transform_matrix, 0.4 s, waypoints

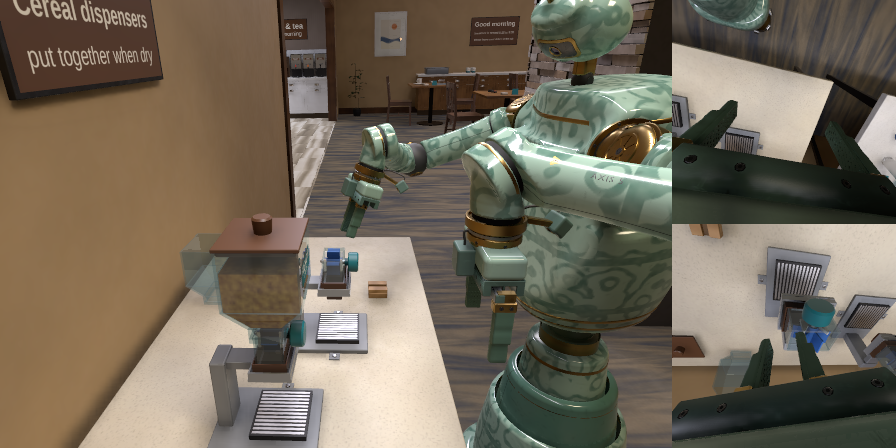R 515 -51 991, 34 13 -93, -35 94 1, 30. L 324 390 1038, 0 0 -100, 0 100 0, 110. Base. Camera 484 886 1375, 6 -93 -37, -100 -5 -3
right matrix: -0.874 -0.350 0.339 0.515 -0.323 0.937 0.134 -0.051 -0.364 0.007 -0.931 0.991; gripper: 0.030
left matrix: -1.000 -0.001 -0.004 0.324 -0.001 1.000 0.000 0.390 0.004 0.000 -1.000 1.038; gripper: 0.110
base: 0.000 0.000 0.000

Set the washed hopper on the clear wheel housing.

right matrix: -0.641 -0.721 0.264 0.573 -0.667 0.693 0.273 -0.142 -0.380 -0.001 -0.925 0.992
left matrix: -1.000 0.000 -0.004 0.325 0.000 1.000 0.001 0.391 0.004 0.001 -1.000 1.038
